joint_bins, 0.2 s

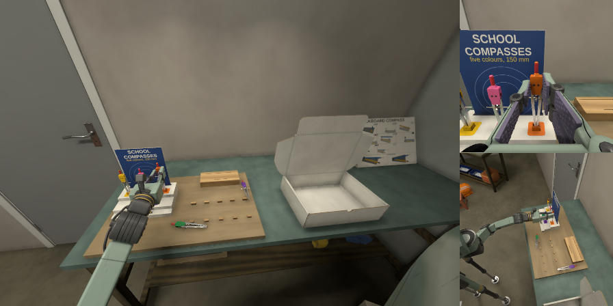R joints -71 51 77 132 151 42 -29, 803 -56 182, 90 -42 -5, -42 -91 0, 19. Torso joints 614. Base. Camera 233 -47 568, 73 -45 -51, -52 -85 0

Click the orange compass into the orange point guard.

127 126 130 128 129 127 130 1 128 128 128 128
